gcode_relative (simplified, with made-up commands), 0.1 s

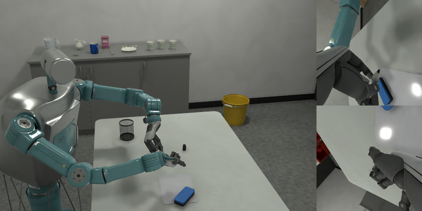R 715 34 905, 27 92 29, 3 30 -95, 0, tips 55 99 78, 23 49 64, 5 49 65. L 632 4 884, 53 -13 -83, 26 97 1, 4, tips 14 -33 124, 16 -61 125, 7 -45 63. Camera 1001 -1319 1724, -25 88 -40, 96 27 -1

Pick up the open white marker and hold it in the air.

T1 M100 (index) -0.1 -0.3 -1.1
T1 M100 (middle) 0.0 -0.3 -1.4
T2 G91 G1 X0.0 Y0.0 Z0.0 A0.0 B0.0 C0.0 S6.3
T2 M100 (thumb) 0.8 1.1 0.0
